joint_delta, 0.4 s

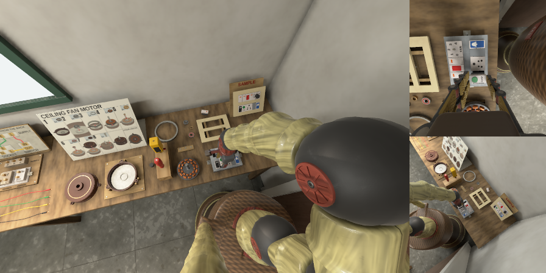R joints -39 -13 52 118 1 23 94, 287 214 98, 0 2 -100, -83 -56 -1, 43. Torso joints 239. Camera 31 216 908, 39 15 -91, 35 -94 0

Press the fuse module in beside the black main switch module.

R499507505496503494497490
